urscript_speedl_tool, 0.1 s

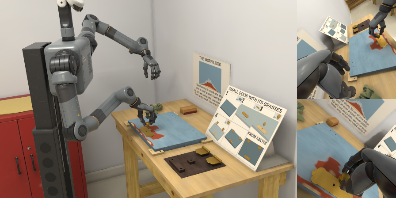R -43 719 1681, 5 100 1, 93 -5 38, 17, tips 16 31 123, 25 65 124, 6 64 124, -13 42 57. L -19 558 2033, -6 100 -5, -67 0 74, 41, tips 17 -18 123, 26 -75 125, 6 -75 125, -15 -75 121. Camera 803, -2 33 94, 100 5 0

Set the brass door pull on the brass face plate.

speedl(in_tool([0.012, -0.020, 0.055, 0.00, 0.00, 0.00]), a=5) # right
rq_move(249) # right
set_thumb([0.000, 0.000, 0.000]) # right
set_index([0.000, 0.000, 0.000]) # right
set_middle([0.000, 0.000, 0.000]) # right
set_ring([0.000, 0.000, 0.000]) # right
speedl(in_tool([0.000, 0.000, 0.000, 0.00, 0.00, 0.00]), a=5) # left
rq_move(148) # left
set_thumb([0.000, 0.000, 0.000]) # left
set_index([0.000, 0.000, 0.000]) # left
set_middle([0.000, 0.000, 0.000]) # left
set_ring([0.000, 0.000, 0.000]) # left
